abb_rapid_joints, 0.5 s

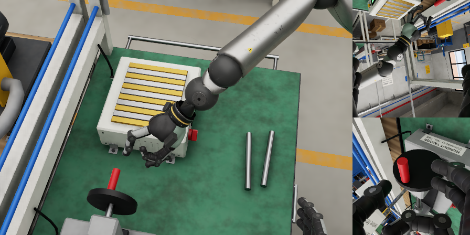R joints 119 20 -126 89 -27 1 -24, 732 0 305, 57 43 -70, -77 -1 -64, 50, tips 0 -34 145, 23 33 147, 0 33 147, -23 -22 97. L joints 84 84 -26 140 -66 24 18, 427 206 526, 62 -61 -50, 77 59 23, 126, tips 0 76 145, 23 -74 147, 0 -74 147, -23 -74 147. Torso joints 799. Camera 528 495 1287, 12 -53 -84, -98 -19 -1
T_ROB_R: MoveAbsJ [119.4,20.5,-126.1,89.2,-26.8,0.7,-23.7], vmax, fine, tool0;
T_ROB_R: g_MoveTo 49.9;
T_ROB_R: Set_thumb [0.0,-34.4,144.9];
T_ROB_R: Set_index [23.0,33.1,146.7];
T_ROB_R: Set_middle [0.0,33.1,146.7];
T_ROB_R: Set_ring [-23.0,-21.6,97.5];
T_ROB_L: MoveAbsJ [84.2,84.5,-26.2,139.8,-66.1,23.8,18.3], vmax, fine, tool0;
T_ROB_L: g_MoveTo 126.1;
T_ROB_L: Set_thumb [0.0,75.8,144.9];
T_ROB_L: Set_index [23.0,-74.1,146.5];
T_ROB_L: Set_middle [0.0,-74.1,146.5];
T_ROB_L: Set_ring [-23.0,-74.1,146.5];
Set_torso [799.3];

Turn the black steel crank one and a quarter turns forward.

T_ROB_R: MoveAbsJ [117.3,17.9,-125.8,84.7,-26.6,2.0,-24.4], vmax, fine, tool0;
T_ROB_R: g_MoveTo 50.0;
T_ROB_R: Set_thumb [0.0,-34.8,145.2];
T_ROB_R: Set_index [23.0,33.2,146.6];
T_ROB_R: Set_middle [0.0,33.2,146.6];
T_ROB_R: Set_ring [-23.0,-21.7,98.1];
T_ROB_L: MoveAbsJ [84.0,84.6,-26.3,139.7,-65.9,23.7,18.1], vmax, fine, tool0;
